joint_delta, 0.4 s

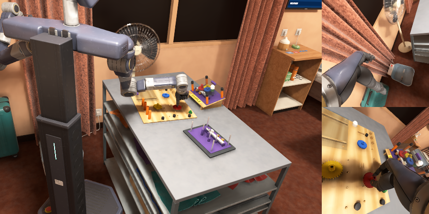R joints -3 41 70 84 -4 -85 -70, 479 -442 60, 0 0 -100, 100 4 0, 1, tips 15 34 124, 16 58 126, 7 44 67, -10 40 59, -21 40 54. L joints 93 67 -43 99 75 -100 -10, 367 495 325, 0 0 -100, -100 0 0, 96, tips 15 12 123, 21 -106 124, 4 -106 125, -13 -107 122, -28 -104 102. Torso joints 661. Base. Camera -1013 -669 924, 84 19 -52, 28 -96 10

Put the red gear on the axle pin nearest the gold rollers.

R570530507566465448525499t502512496i502489497m500500496r500501497l500501498 L500501501500501499501500 B500500500
